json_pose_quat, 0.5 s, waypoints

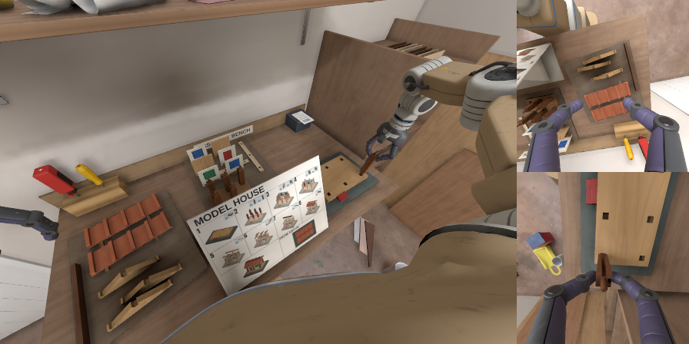R 373 -635 164, 2 0 -100, 98 20 2, 15, tips 0 -15 145, 0 16 146. L 308 294 367, 0 0 -100, -1 100 0, 60, tips 0 38 146, 0 -38 147. Base. Head -21 50. Camera 87 -30 649, 60 -23 -77, -36 -93 0
{"right": {"position": [0.373, -0.635, 0.164], "rotation": [0.008, 0.632, 0.775, 0.006], "gripper": 0.015, "thumb": [0.000, -0.015, 0.145], "index": [0.000, 0.016, 0.146]}, "left": {"position": [0.308, 0.294, 0.367], "rotation": [0.001, -0.003, 1.000, -0.001], "gripper": 0.060, "thumb": [0.000, 0.038, 0.146], "index": [0.000, -0.038, 0.147]}, "base": [0.000, 0.000, 0.000], "head": [-0.370, 0.873]}

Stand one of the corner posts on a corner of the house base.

{"right": {"position": [0.375, -0.636, 0.155], "rotation": [0.007, 0.629, 0.778, 0.006], "gripper": 0.000, "thumb": [0.000, 0.011, 0.131], "index": [0.000, -0.022, 0.122]}, "left": {"rotation": [0.002, -0.003, 1.000, -0.002], "thumb": [0.000, 0.038, 0.147]}}
